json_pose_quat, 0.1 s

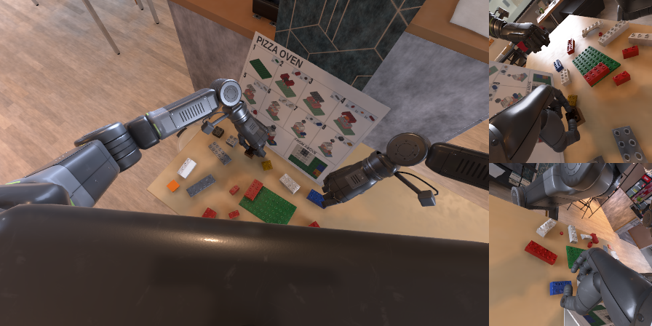R 225 -235 93, 0 0 -100, -50 86 0, 14, tips 17 26 107, 17 68 108, 6 43 74, -10 40 66, -22 39 60. L 379 9 43, 0 0 -100, 52 85 0, 8, tips 18 -30 107, 18 -62 109, 6 -44 65, -10 -41 59, -21 -40 53. Base. Head 5 66. Camera 55 3 691, 39 4 -92, 9 -100 0
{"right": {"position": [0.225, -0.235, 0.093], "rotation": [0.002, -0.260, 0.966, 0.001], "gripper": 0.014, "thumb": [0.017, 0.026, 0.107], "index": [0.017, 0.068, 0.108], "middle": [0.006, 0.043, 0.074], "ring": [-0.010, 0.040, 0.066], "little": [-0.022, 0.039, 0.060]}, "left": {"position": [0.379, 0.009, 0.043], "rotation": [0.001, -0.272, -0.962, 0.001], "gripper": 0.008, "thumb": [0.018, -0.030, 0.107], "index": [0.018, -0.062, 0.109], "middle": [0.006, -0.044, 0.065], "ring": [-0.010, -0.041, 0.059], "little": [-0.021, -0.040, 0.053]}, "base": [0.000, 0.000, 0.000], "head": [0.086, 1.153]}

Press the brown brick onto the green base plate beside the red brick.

{"right": {"little": [-0.021, 0.039, 0.060]}, "left": {"position": [0.372, 0.007, 0.054], "rotation": [0.001, -0.306, -0.952, 0.000], "gripper": 0.000, "thumb": [0.017, -0.033, 0.105], "index": [0.019, -0.057, 0.106], "middle": [0.006, -0.045, 0.065], "ring": [-0.010, -0.042, 0.058]}}
